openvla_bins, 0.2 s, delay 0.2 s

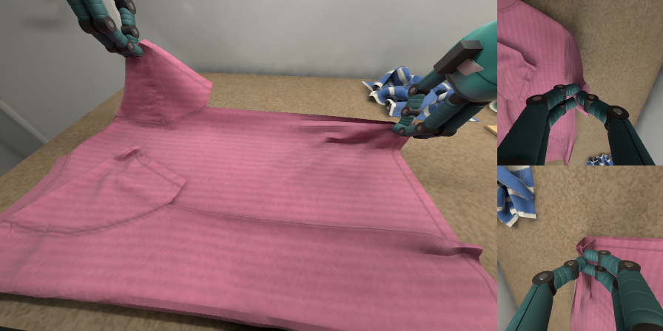R 282 -79 298, 5 37 93, -9 93 -36, 0, tips 0 2 142, 12 13 145, -12 10 145. L -198 -206 279, 8 53 84, 11 -85 52, 0, tips 0 3 146, 12 -10 147, -12 -10 147. Base. Head 6 49. Camera 1040, 0 -66 -75

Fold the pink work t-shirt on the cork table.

127 133 123 138 128 128 0 128 128 128 128 128 128 128 128 128 126 142 113 130 133 123 0 128 128 128 128 128 128 128 128 128 128 128 128 128 128
